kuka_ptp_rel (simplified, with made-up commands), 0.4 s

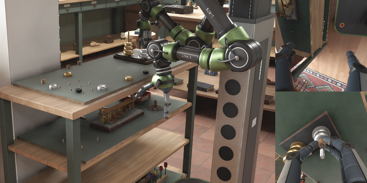R joints 6 12 114 -16 -90 -160, 551 -298 105, -2 0 -100, -86 51 2, 9, tips 0 -14 145, 12 13 146, -12 11 147. L joints -3 -51 143 0 -108 0, 175 216 -8, 39 -2 -92, -92 5 -39, 126, tips 0 75 145, 12 -74 147, -12 -74 147. Torso joints 577. Base. Camera -638 1573 565, 52 -80 -31, -83 -55 3

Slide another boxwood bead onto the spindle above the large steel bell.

R: PTP_REL {A1 -0.06, A2 -0.05, A3 -0.09, A4 -0.04, A5 0.12, A6 0.08}
R: GRIP(17.4)
R: SET_thumb({thumb_x 0.0, thumb_y -6.6, thumb_z 0.8})
R: SET_index({index_x 0.0, index_y 7.0, index_z 0.8})
R: SET_middle({middle_x 0.0, middle_y 7.4, middle_z 0.8})
